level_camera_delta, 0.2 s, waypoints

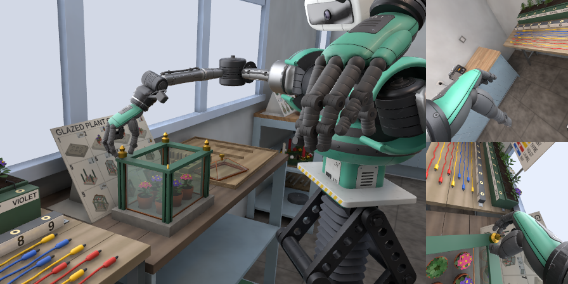R -247 335 1085, 0 100 2, -87 1 -50, 32, tips 15 24 124, 24 70 125, 6 70 125, -10 41 64, -21 39 59. L 151 99 438, 0 100 -1, 82 0 58, 96, tips 15 12 123, 21 -106 124, 4 -106 125, -13 -107 122, -28 -104 102. Base. Camera 550, 1 26 96, 100 -5 0

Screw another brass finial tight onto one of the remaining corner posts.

R498500501498453499501t500500500i500500500m500500500r500500502l500500501 L500500500500500500500 B500501500
